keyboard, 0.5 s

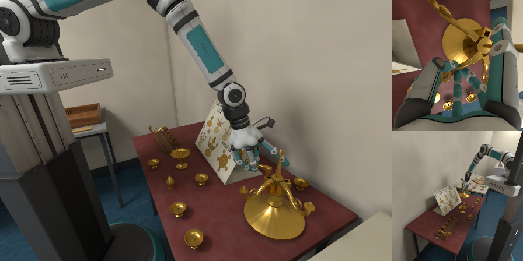R 170 370 531, 29 95 -11, -65 11 -75, 6, tips 0 -13 146, 94 -30 144, 6 8 146, -6 8 146, -89 -29 145. Base. Camera 544, -3 40 92, 100 7 0

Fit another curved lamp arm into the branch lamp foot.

> d1 f7 s1 z3
